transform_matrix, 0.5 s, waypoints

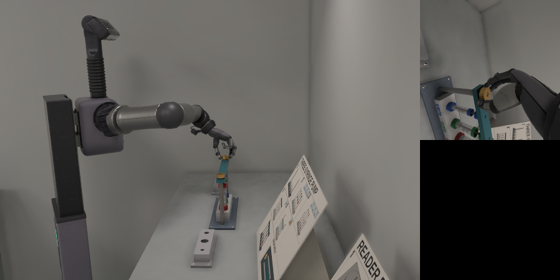R 472 -246 187, -7 -40 -91, 99 -16 0, 27, tips 13 19 104, 20 59 105, 5 59 105, -9 34 55. Base. Camera -210 -1712 604, 38 90 -21, 92 -40 -4
matrix: 0.148 0.987 -0.068 0.472 0.901 -0.163 -0.402 -0.246 -0.408 -0.001 -0.913 0.187; gripper: 0.027; thumb: 0.013 0.019 0.104; index: 0.020 0.059 0.105; middle: 0.005 0.059 0.105; ring: -0.009 0.034 0.055
base: 0.000 0.000 0.000

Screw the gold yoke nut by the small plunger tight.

matrix: 0.148 0.987 -0.068 0.473 0.901 -0.163 -0.402 -0.246 -0.408 -0.001 -0.913 0.187; gripper: 0.006; thumb: 0.016 0.052 0.092; index: 0.018 0.043 0.100; middle: 0.005 0.043 0.099; ring: -0.009 0.034 0.053
